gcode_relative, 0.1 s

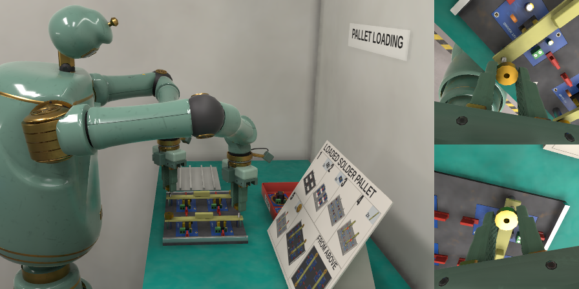R 532 -33 72, 1 0 -100, 35 -93 0, 25. L 353 132 74, 0 -1 -100, 53 -85 1, 24. Base. Camera 254 -1261 611, 17 95 -28, 99 -17 1

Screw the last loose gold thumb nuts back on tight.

T1 G91 G1 X-0.1 Y-0.6 Z-0.2 A0.0 B0.0 C0.0 S0.1
T2 G91 G1 X-0.1 Y0.7 Z-0.2 A0.0 B0.0 C0.0 S0.0
